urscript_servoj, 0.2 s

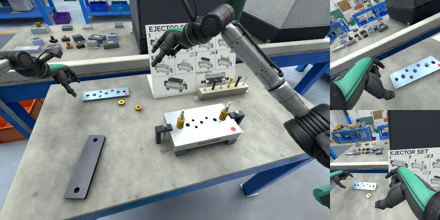R joints 58 42 -33 104 57 -68 66, 609 -119 233, 11 66 -74, 98 -20 -3, 53, tips 15 0 125, 15 93 126, 6 44 74, -10 40 67, -21 39 60. L joints 86 33 -84 52 88 -43 21, 724 196 67, -2 -31 -95, -100 4 1, 53, tips 15 0 124, 15 -93 125, 6 -44 74, -10 -40 66, -21 -39 60. Torso joints 229. Base. Head -15 39. Camera 146 -22 479, 65 -20 -73, -26 -97 4
servoj([1.0144, 0.7359, -0.5846, 1.8090, 0.9997, -1.1843, 1.1526]) # right
rq_move(114) # right
set_thumb([0.015, 0.000, 0.125]) # right
set_index([0.015, 0.093, 0.126]) # right
set_middle([0.006, 0.044, 0.074]) # right
set_ring([-0.010, 0.040, 0.067]) # right
set_little([-0.021, 0.039, 0.060]) # right
servoj([1.5020, 0.5750, -1.4703, 0.9134, 1.5332, -0.7544, 0.3644]) # left
rq_move(114) # left
set_thumb([0.015, 0.000, 0.124]) # left
set_index([0.015, -0.093, 0.125]) # left
set_middle([0.006, -0.044, 0.074]) # left
set_ring([-0.010, -0.040, 0.066]) # left
set_little([-0.021, -0.039, 0.060]) # left
set_torso([0.229])
set_base([0.000, 0.000, 0.0000])
set_head([-0.2614, 0.6819])

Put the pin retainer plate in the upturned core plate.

servoj([1.2165, 0.5272, -0.7200, 1.5374, 0.9177, -1.2482, 1.0469]) # right
rq_move(113) # right
set_middle([0.006, 0.044, 0.075]) # right
set_ring([-0.010, 0.041, 0.066]) # right
set_little([-0.020, 0.039, 0.060]) # right
servoj([1.5001, 0.5735, -1.4715, 0.9125, 1.5289, -0.7476, 0.3645]) # left
rq_move(113) # left
set_middle([0.006, -0.044, 0.075]) # left
set_ring([-0.010, -0.040, 0.067]) # left
set_little([-0.021, -0.039, 0.059]) # left
set_base([0.000, 0.000, -0.0002])
set_head([-0.2609, 0.6798])
